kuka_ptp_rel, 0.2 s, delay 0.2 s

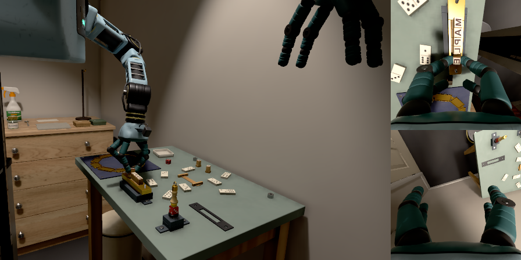R joints 102 70 -89 99 -84 102 120, 462 -359 381, 0 0 -100, 0 100 0, 112, tips 19 -66 131, 19 66 131, -19 66 131, -19 -66 131. L joints 70 46 -121 125 -124 54 -73, 245 108 63, -11 -18 -98, -95 -28 16, 8, tips 18 13 132, 19 -10 133, -19 -20 109, -19 20 109. Torso joints 822. Base. Camera 148 -677 343, 35 92 -20, 94 -34 6

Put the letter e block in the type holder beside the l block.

L: PTP_REL {A1 -0.44, A2 -0.20, A3 -0.24, A4 0.60, A5 -2.59, A6 0.87, A7 1.91}
L: GRIP(0.0)
